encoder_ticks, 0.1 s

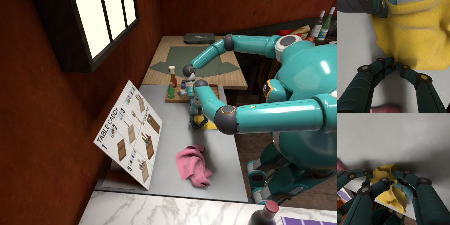R joints 77 63 -78 90 114 -63 125, 468 -176 26, -16 44 -88, -8 -90 -44, 0, tips 0 -6 145, 12 7 145, -12 5 146. L joints 90 18 -77 79 -102 82 -100, 445 -74 18, 1 -1 -100, -100 -1 -1, 2, tips 0 11 146, 12 -9 148, -12 -9 148. Torso joints 463. Base. Camera 484 718 711, 11 -78 -61, -99 -11 -4
2925,2766,1165,3068,3340,1337,3470,0,0,-6,145,12,7,145,-12,5,146,3069,2253,1168,2942,883,2983,905,2,0,11,146,12,-9,148,-12,-9,148,463,0,0,2048

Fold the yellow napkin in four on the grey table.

2926,2767,1166,3068,3340,1336,3470,0,0,8,138,12,0,142,-12,-7,141,3066,2251,1165,2940,882,2982,903,0,0,6,144,12,-4,146,-12,-3,146,462,0,0,2048
